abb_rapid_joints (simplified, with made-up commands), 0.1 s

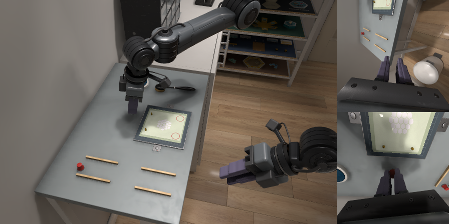R joints -7 7 -15 99 4 -82 29, 416 -202 52, 17 -5 -98, 30 95 0, 13. L joints -28 46 -48 121 21 -27 107, 259 135 90, 62 -36 -69, -60 35 -72, 20. Torso joints 679. Base. Camera 498 385 641, -23 -65 -72, -94 33 0
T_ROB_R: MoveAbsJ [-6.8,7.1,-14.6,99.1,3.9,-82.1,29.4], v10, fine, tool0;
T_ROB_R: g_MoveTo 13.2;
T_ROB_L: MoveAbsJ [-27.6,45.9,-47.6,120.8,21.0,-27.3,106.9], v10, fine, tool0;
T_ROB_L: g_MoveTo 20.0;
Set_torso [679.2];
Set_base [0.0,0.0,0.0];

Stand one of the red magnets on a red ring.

T_ROB_R: MoveAbsJ [-12.9,11.4,-21.2,106.4,7.7,-82.5,33.5], v400, fine, tool0;
T_ROB_R: g_MoveTo 0.0;
T_ROB_L: MoveAbsJ [-27.6,45.9,-47.6,120.8,21.0,-27.3,106.8], v10, fine, tool0;
